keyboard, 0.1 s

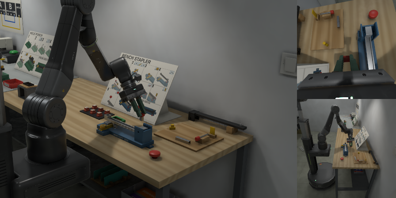R -21 576 1596, 43 86 -29, -69 10 -72, 19. Base. Camera 668, 1 30 95, 100 -2 0

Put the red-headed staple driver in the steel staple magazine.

> a21 r4 w4 i1 x10
